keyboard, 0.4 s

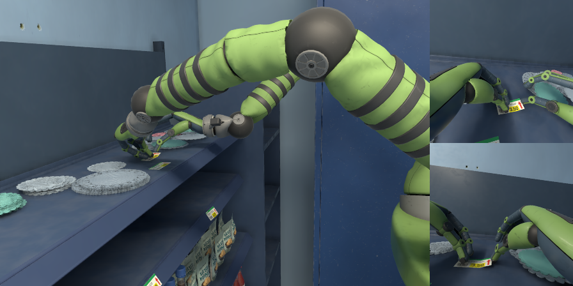R -182 202 1026, -82 56 -13, -56 -71 43, 26, tips 16 20 147, 23 61 144, 6 61 144. L -191 213 954, 20 71 68, 95 1 -30, 0, tips 15 -35 146, 23 -45 144, 6 -44 143. Camera 1382, -1 20 98, 100 4 0

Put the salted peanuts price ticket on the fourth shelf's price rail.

R> a2 r9 s4 z7
